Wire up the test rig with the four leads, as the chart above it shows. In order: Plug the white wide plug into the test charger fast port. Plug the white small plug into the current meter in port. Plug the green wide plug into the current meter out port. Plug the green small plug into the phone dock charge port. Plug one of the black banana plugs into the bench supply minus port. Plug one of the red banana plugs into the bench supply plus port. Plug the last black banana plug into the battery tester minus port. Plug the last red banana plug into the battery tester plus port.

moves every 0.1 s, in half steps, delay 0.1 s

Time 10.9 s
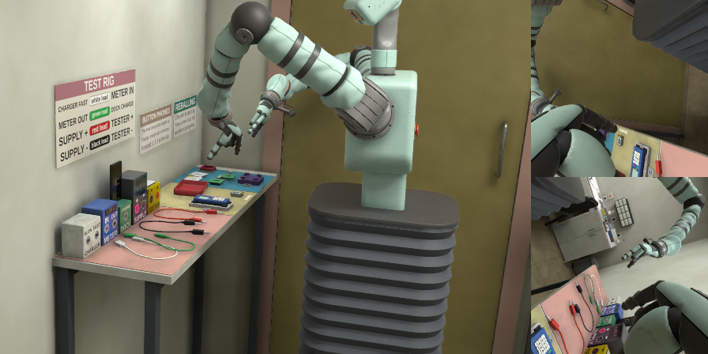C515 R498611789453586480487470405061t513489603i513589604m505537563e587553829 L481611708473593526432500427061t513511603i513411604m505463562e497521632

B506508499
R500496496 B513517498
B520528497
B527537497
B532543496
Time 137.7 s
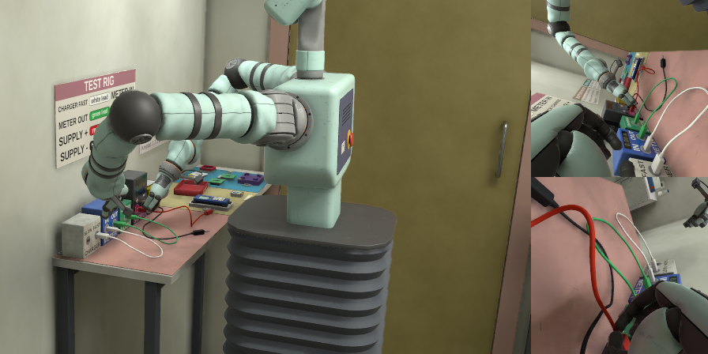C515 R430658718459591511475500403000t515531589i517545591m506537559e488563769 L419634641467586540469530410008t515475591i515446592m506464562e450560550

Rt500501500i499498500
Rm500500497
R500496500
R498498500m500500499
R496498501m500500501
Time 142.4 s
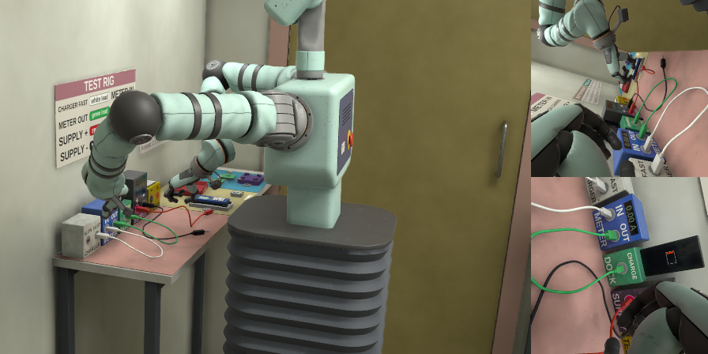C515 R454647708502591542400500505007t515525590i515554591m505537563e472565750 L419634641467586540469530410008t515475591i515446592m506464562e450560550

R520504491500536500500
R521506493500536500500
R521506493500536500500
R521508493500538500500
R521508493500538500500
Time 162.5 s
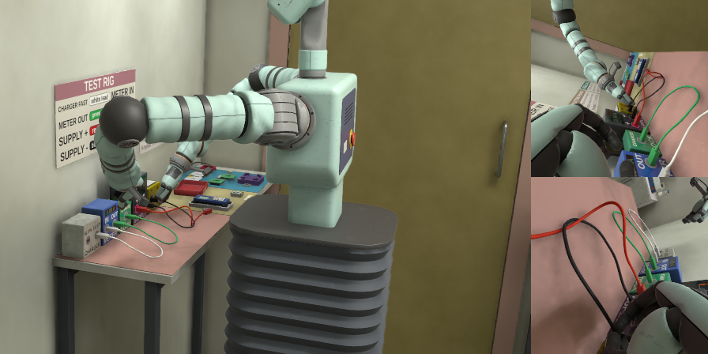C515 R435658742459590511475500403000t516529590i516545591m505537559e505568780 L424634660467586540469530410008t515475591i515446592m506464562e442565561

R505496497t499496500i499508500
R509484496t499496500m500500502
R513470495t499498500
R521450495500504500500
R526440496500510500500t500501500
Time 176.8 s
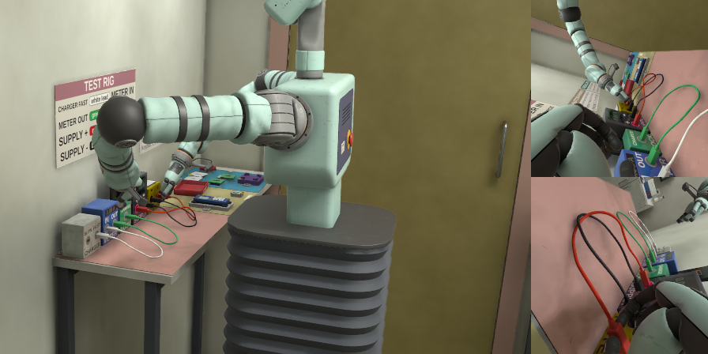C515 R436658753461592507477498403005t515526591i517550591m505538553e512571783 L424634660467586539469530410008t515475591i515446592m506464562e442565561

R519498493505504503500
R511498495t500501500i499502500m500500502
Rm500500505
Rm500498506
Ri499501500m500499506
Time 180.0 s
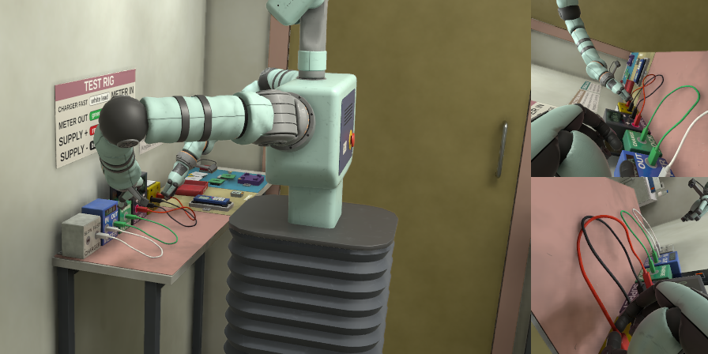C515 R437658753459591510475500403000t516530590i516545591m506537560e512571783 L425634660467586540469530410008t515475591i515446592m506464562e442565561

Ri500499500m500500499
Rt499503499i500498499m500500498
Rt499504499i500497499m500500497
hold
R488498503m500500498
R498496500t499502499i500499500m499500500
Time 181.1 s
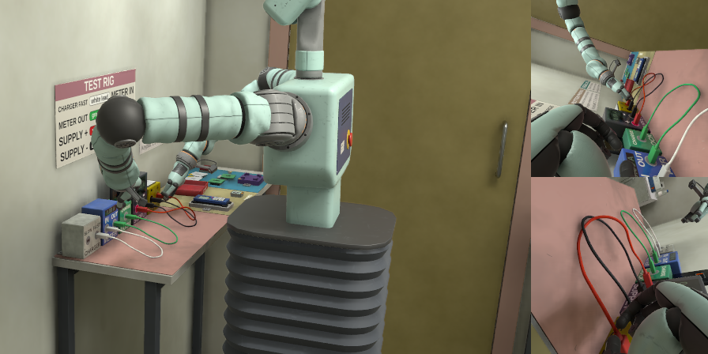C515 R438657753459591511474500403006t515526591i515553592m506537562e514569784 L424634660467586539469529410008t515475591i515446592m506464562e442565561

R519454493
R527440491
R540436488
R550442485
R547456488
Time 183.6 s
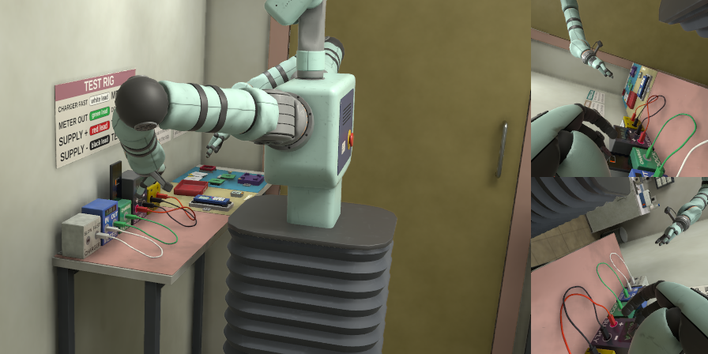C515 R470622752459591511474500403040t513503598i513576598m506536562e554545783 L439622648467586540469529410040t513497598i512424598m506464562e452554548

hold
hold
hold
hold
hold
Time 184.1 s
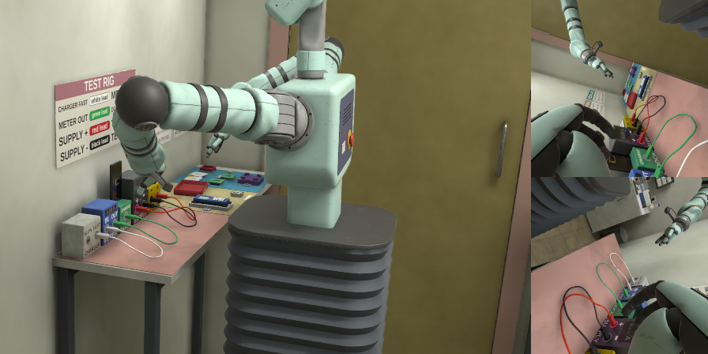C515 R470622752459591511474500403040t513503598i513576598m506536562e554545783 L439622648467586539469530410040t513497598i512424598m506464562e452554548

hold
hold
hold
hold
hold
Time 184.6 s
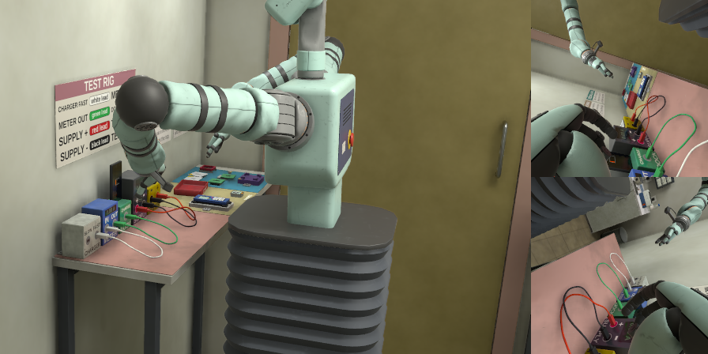C515 R470622752459591511474500403040t513503598i513576598m506536562e554545783 L439622648467586540469530410040t513497598i512424598m506464562e452554548

done
